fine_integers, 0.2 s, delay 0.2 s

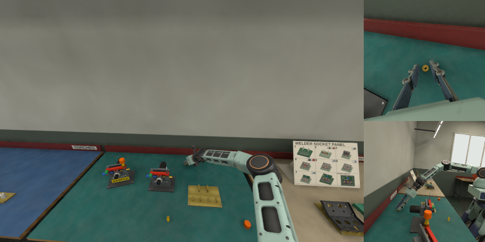R 746 254 36, 51 39 -77, 62 -79 0, 35. Base. Camera 10 153 770, 88 18 -44, 20 -98 0
74573,25430,3573,-26111,-8998,-9505,3503,0,0,0

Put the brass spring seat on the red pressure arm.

74964,25697,2590,-26115,-8993,-9540,3500,3,25,5
